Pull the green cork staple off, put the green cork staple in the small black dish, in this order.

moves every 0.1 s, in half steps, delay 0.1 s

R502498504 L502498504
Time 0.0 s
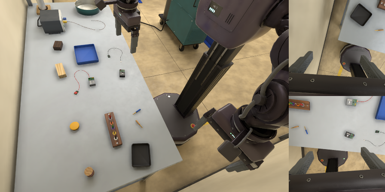C555 R494595378500600500447500585110e505510451 L558596278500600500447500585110e628505300

R502502504 L502502504
R501514502e499516494 L502512504e491514500
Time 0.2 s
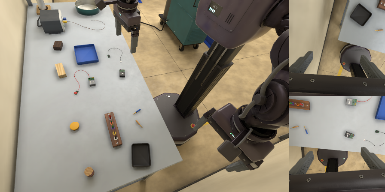C555 R494595378500600500447500585110e505510451 L558596278500600500447500585110e628505300

R501528502e500532496 L502528504e491530500
R500540504e500542496 L501540502e491540500
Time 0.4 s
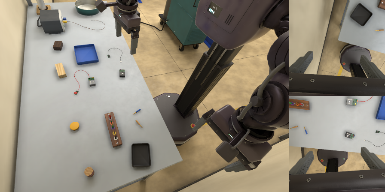C555 R494597378500600500447500585110e504511451 L558598279500600500447500585110e628506300

R500548504e497548495 L501548502e490544498
R501548502e497548495 L502546504e490544498
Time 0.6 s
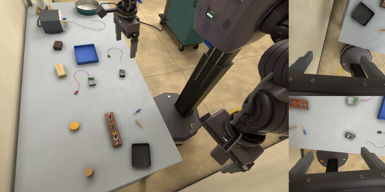C555 R494602378500600500447500585110e504516451 L558603278500600500447500585110e628511300

R501542502e500544496 L502540504e493542499
R502538504e500540496 L502536504e493540499
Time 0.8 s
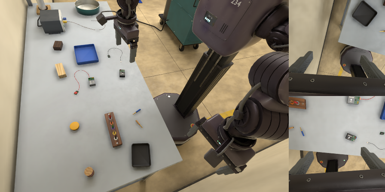C555 R494608378500600500447500585110e504521450 L558609278500600500447500585110e628516300

R502536504e500540496 L502536504e491540500
R502536504e500542496 L500536504e491540500
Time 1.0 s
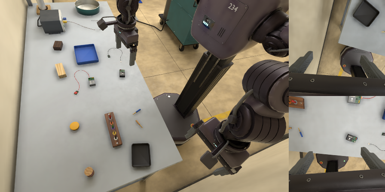C555 R494612378500600500447500585110e504525450 L558613278500600500447500585110e628520300

R502540504e500542496 L499538503e491540500
R502538504e500540496 L501536502e492538502
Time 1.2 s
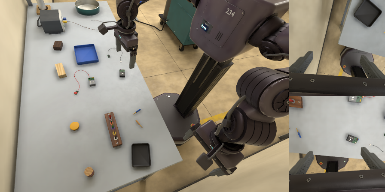C555 R494617378500600500447500585110e504530450 L558617279500600500447500585110e628525300

R501536502e500540496 L502536504e494540501
R501538502e500542496 L502536504e493540499
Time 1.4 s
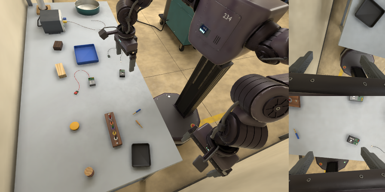C555 R494622378500600500447500585110e504536450 L558623279500600500447500585110e628531300

R502534504e500540496 L502534504e492538502
R502524504e503532496 L501522502e493532504
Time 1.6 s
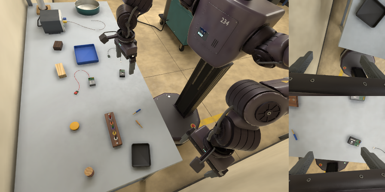C555 R494625378500600500447500585110e504538450 L558626279500600500447500585110e628533300

Re503516496 Le495518503
L502498504
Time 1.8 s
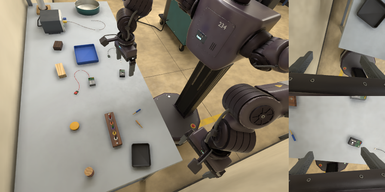C555 R494628378500600500447500585110e505542451 L558628278500600500447500585110e628538300

hold
hold
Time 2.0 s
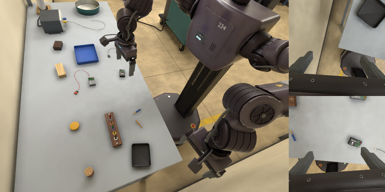C555 R494627378500600500447500585110e505542451 L558628279500600500447500585110e628537300

hold
R497502486498492501460e505496482
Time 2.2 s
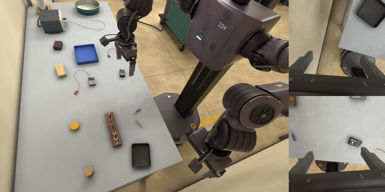C555 R494627378500600500447500585110e505542451 L558628279500600500447500585110e628537300

R496504469495484503460e507494470
R494504452493476504460 L501500502
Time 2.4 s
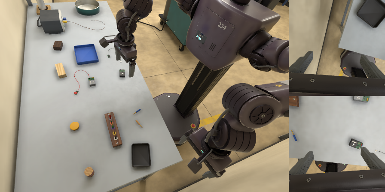C555 R493628376500600499443500582110e505542449 L558628279500600500447500585110e628538300

R493506439493470504500
R492506433491468504460
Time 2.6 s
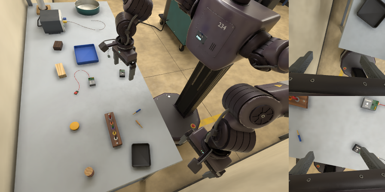C555 R492629367498600496433502574093e506542443 L558628279500600500447500585110e628538300

R492506433491468504460
R493506435491468504460
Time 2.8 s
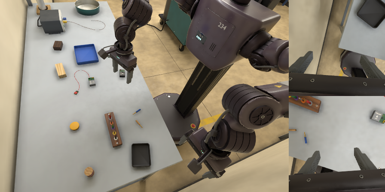C555 R492629361498600493426503568072e507542440 L558628278500600500447500585110e628538300

R493508435491468504468
R491508436491468504500
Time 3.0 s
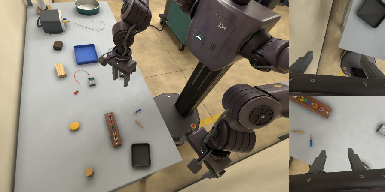C555 R491630354498599490418504558043e508543435 L558628278500600500447500585110e628538300

R491506436491468504500e521510447
R493506435491468504500
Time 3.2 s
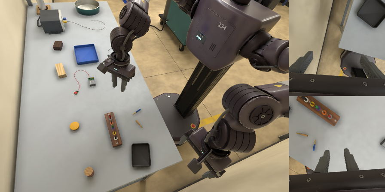C555 R490631346498599487412504547032e509545429 L558628278500600500447500585110e628537300

R493506435490468507500
R493508435489468505500
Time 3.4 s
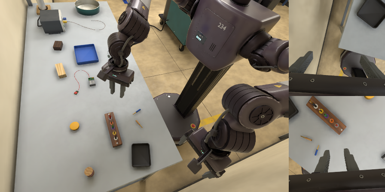C555 R489632339498599483407504536032e512546424 L558628278500600500447500585110e628538300

R494510436491468504500
R492512437491468504500
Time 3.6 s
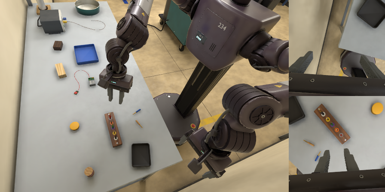C555 R488633329499598479402503520032e516550415 L558628278500600500447500585110e628538300

R492512437491468504500
R493512444493472504500
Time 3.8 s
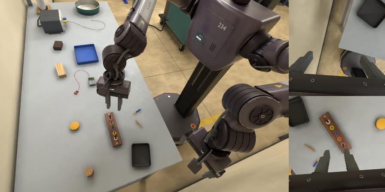C555 R487635323500597477401503511032e517551413 L558628278500600500447500585110e628538300

R496512455493476504500
R499510470493482504500
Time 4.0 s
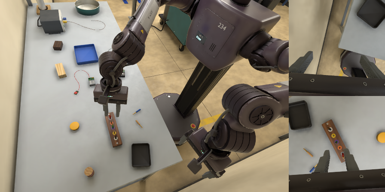C555 R486637316502597474400501498032e522558405 L558628278500600500447500585110e628538300

R498506483495490503500
R499502494498496501500
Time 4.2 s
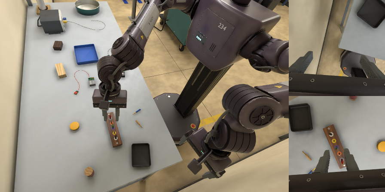C555 R486637314502596473400501494032e522559404 L558628278500600500447500585110e628538300

hold
hold
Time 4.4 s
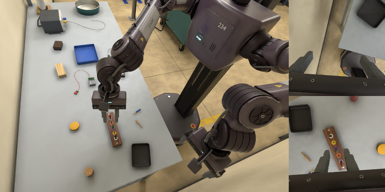C555 R486638313502596473400500493032e524561402 L558628279500600500447500585110e628538300

hold
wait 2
R502498508
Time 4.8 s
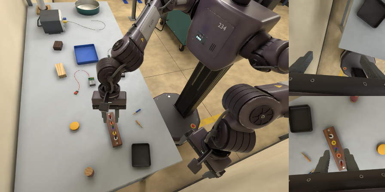C555 R486638313502596473400500493032e524561402 L558628278500600500447500585110e628538300

R503496512
hold
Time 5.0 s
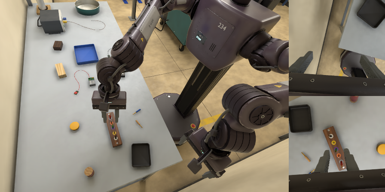C555 R486638313502596472400500493032e523561402 L558628278500600500447500585110e628538300

hold
hold
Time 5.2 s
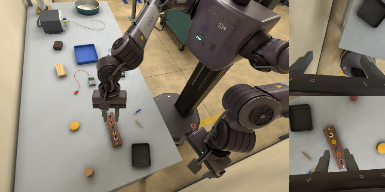C555 R486637314502596472400500493032e523560403 L558628278500600500447500585110e628538300

R505514502
R507530501
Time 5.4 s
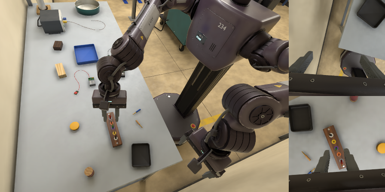C555 R486637314502596472400500493032e523560403 L558628278500600500447500585110e628538300

R508544503
R506552504
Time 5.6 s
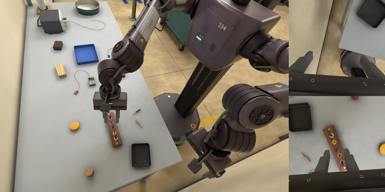C555 R486641313502596473400500493032e523562402 L558628278500600500447500585110e628538300

R502550504499500503500
R502540504
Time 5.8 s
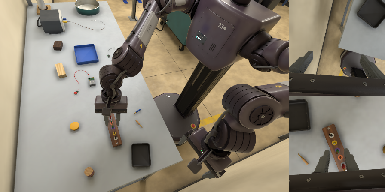C555 R487647313502596473400500493032e522565402 L558628278500600500447500585110e628538300

R503528505
R503518505
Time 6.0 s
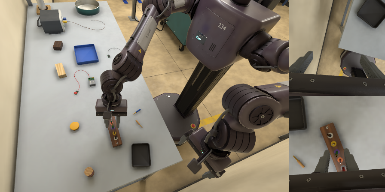C555 R487651313501596472400499493032e522568401 L558628278500600500447500585110e628538300

R501508506
hold
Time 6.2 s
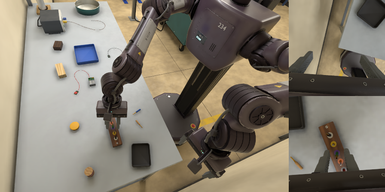C555 R487654313501596472400499493032e522569401 L558628278500600500447500585110e628538300

hold
R503498505
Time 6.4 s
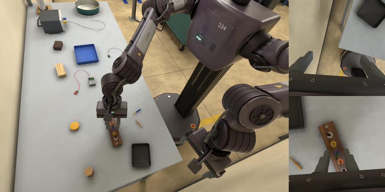C555 R487654313501596472400499493032e522569401 L558628278500600500447500585110e628538300

R503498505500500500468
hold
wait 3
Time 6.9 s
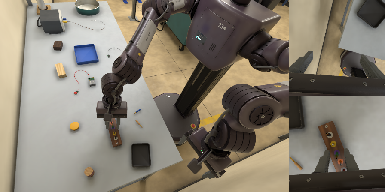C555 R487654313501596473400499493032e522569401 L558628278500600500447500585110e628538300

hold
hold
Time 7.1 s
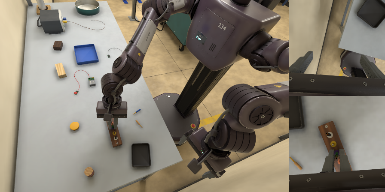C555 R487654313501596473400499493007e522569401 L558628278500600500447500585110e628538300

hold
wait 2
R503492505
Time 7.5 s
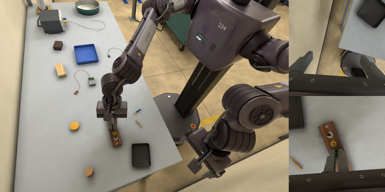C555 R487654313501596473400499493006e522569401 L558628278500600500447500585110e628538300

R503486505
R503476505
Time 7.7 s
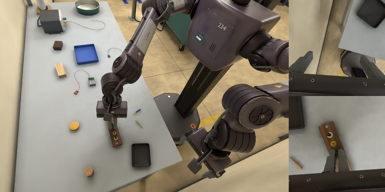C555 R487653313501596473400499493006e522569401 L558628278500600500447500585110e628538300

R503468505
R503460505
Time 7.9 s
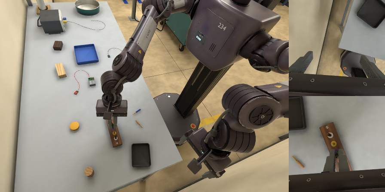C555 R487650313501596473400499493007e522567402 L558628278500600500447500585110e628538300

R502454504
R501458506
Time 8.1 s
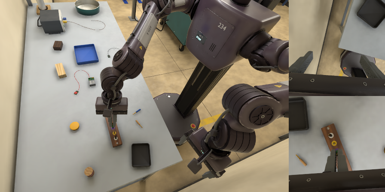C555 R487645313501596473400499493002e522564402 L558628278500600500447500585110e628538300

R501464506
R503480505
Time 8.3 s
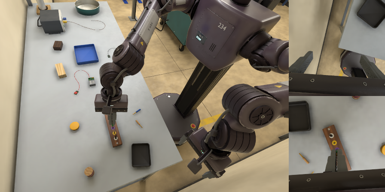C555 R487641313501596473400499493002e523562402 L558628278500600500447500585110e628538300

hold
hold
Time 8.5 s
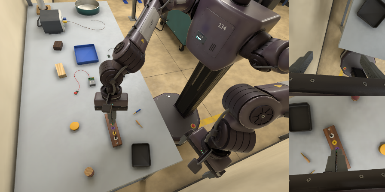C555 R487640313501596472400499493002e523562402 L558628279500600500447500585110e628538300

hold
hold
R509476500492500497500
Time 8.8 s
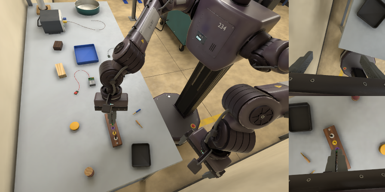C555 R487640313501596473400499493002e523562402 L558628278500600500447500585110e628538300

R520452490483498497500
R538442473474500497500
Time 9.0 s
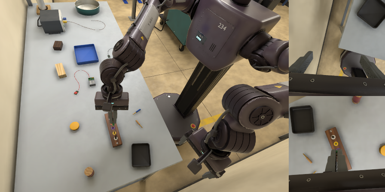C555 R488637312502595469400500493002e522560404 L558628278500600500447500585110e628538300

R561450452467500496500
R577474438463500498500
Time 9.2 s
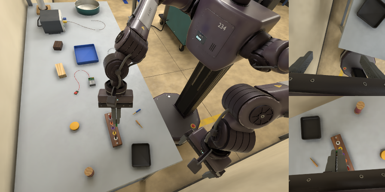C555 R493631308503591459400500493002e518557409 L558628279500600500447500585110e628538300

R581504434465500497500e482528509
R576528436465500497500e486544498
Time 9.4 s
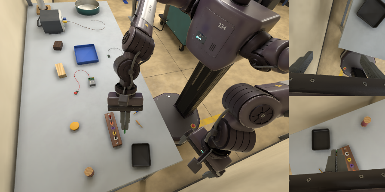C555 R504630298504583444400500493002e514559412 L558628279500600500447500585110e628538300

R569544442466500499500e488558495
R555554458470500497500e490564494
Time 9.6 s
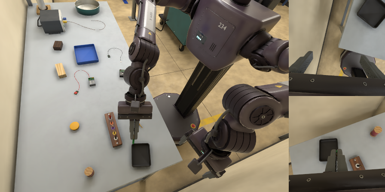C555 R510633293505577437400500493002e513561412 L558628278500600500447500585110e628537300

R541552471475500499500
R523542484480500501500
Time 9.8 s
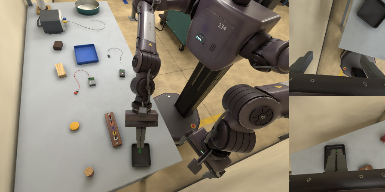C555 R515639288506570429400501493002e512567412 L558628278500600500447500585110e628538300

R514532493487500500500
R505516497
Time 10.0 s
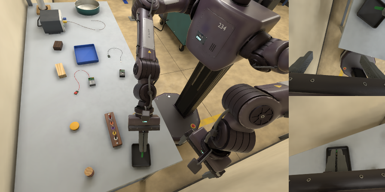C555 R518644287505565425400500493002e512573412 L558628278500600500447500585110e628538300

hold
hold
